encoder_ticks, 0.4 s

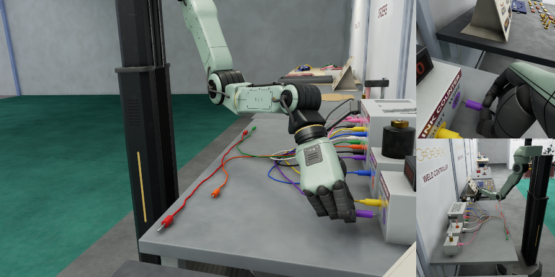R joints 52 29 68 -9 -61 59, 529 -565 31, 44 5 -90, -17 -98 -14, 0, tips 22 44 129, 25 64 131, 8 53 78, -14 51 69. Torso joints 687. Base. Camera 410 -1217 364, -23 94 -25, 97 23 -5
2642,2378,2817,1945,1356,2723,0,22,44,129,25,64,131,8,53,78,-14,51,69,687,0,0,2048

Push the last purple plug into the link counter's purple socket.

2639,2396,2786,1961,1373,2696,0,23,48,127,26,61,129,8,53,79,-14,51,70,687,0,0,2048
